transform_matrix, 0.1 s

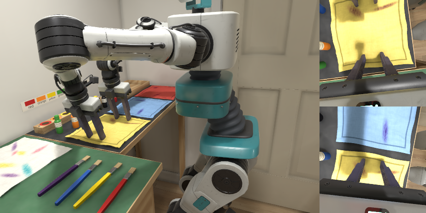R 399 38 18, -1 -24 -97, -100 5 0, 51. L 411 222 17, -1 -29 -96, -100 5 -1, 49. Base. Camera -101 837 397, 35 -87 -34, -93 -35 -5
right matrix: -0.050 -0.999 -0.013 0.399 -0.969 0.051 -0.241 0.038 0.242 0.001 -0.970 0.018; gripper: 0.051
left matrix: -0.049 -0.999 -0.009 0.411 -0.956 0.050 -0.289 0.222 0.289 -0.005 -0.957 0.017; gripper: 0.049
base: 0.000 0.000 0.000

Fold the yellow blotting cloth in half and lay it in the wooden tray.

right matrix: -0.049 -0.999 -0.013 0.399 -0.969 0.051 -0.241 0.038 0.242 0.001 -0.970 0.017
left matrix: -0.049 -0.999 -0.009 0.410 -0.956 0.050 -0.289 0.221 0.289 -0.006 -0.957 0.014
